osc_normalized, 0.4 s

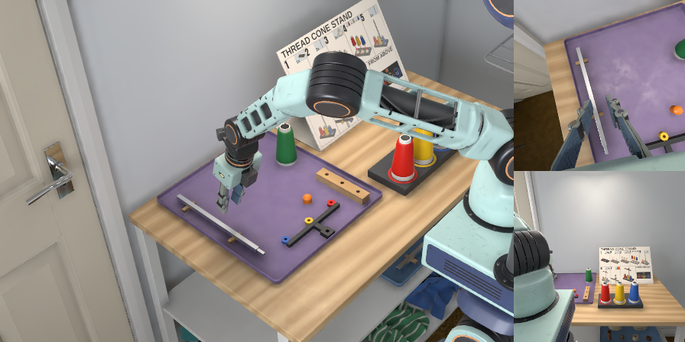R 609 201 98, 32 -3 -95, -4 -100 2, 32. Base. Camera -394 1028 1287, 56 -52 -65, -72 -69 -7

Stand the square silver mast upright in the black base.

[0.053, 0.103, -0.086, 0.004, 0.007, 0.031, 0.54, 0.000, 0.000, 0.000]
